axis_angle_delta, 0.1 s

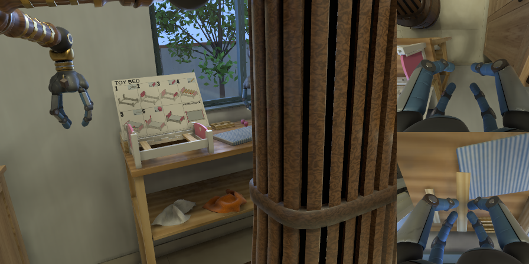R 618 -291 872, 0 0 -100, 72 69 0, 31, tips 0 -27 176, 24 5 175, 4 24 175, -26 -5 176. L 490 563 964, 0 0 -100, -69 73 0, 61, tips 0 40 178, 40 0 179, 0 -41 179, -40 0 178. Base. Camera -561 496 1144, 90 -34 -26, -38 -92 -8

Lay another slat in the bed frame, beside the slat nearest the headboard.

right position: -1.3 3.5 0.6; rotation: 0.54 0.82 0.20 0.3; gripper: 1.6; thumb: 0.0 0.5 -0.2; index: -0.9 -0.4 -0.4; middle: -0.3 -0.8 -0.4; ring: 0.9 0.5 -0.5
left position: 0.0 0.0 0.0; rotation: 0.96 -0.26 0.03 0.1; gripper: 6.0; index: 0.1 0.1 0.1; middle: 0.1 0.0 -0.1; ring: 0.0 0.0 0.0
